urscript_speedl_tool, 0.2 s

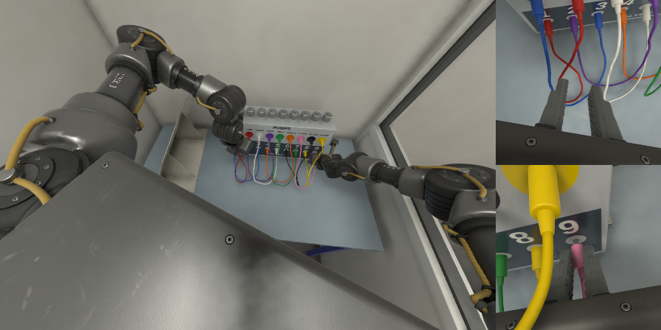R 338 676 473, 7 69 72, 99 0 -10, 13. L -25 557 416, 16 94 31, 88 0 -47, 25. Base. Head 28 58. Camera 1609, 0 85 53, 100 0 0

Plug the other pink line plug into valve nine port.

speedl(in_tool([0.014, -0.001, 0.014, 0.00, 0.00, 0.00]), a=5) # right
rq_move(239) # right
speedl(in_tool([0.000, 0.000, 0.000, 0.00, 0.00, 0.00]), a=5) # left
rq_move(198) # left
set_base([0.000, 0.000, 0.00])
set_head([0.00, 0.00])
